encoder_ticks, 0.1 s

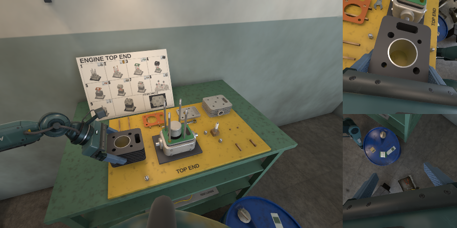R joints 79 91 -71 49 -80 99 -100, 300 -707 183, 14 24 -96, 86 -51 0, 110. L joints 76 64 -95 112 -77 42 -40, 436 159 75, 16 -63 -76, -97 -25 0, 102. Torso joints 374. Base. Head -3 41. Camera 114 -4 509, 75 -4 -66, -5 -100 0
2947,3083,1242,2600,1143,3178,909,110,2910,2775,971,3317,1178,2521,1587,102,374,0,0,2048,2016,2517

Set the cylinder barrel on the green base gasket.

2946,3084,1240,2601,1146,3175,908,110,2965,2793,1013,3352,1205,2580,1630,92,374,0,0,2048,2015,2517
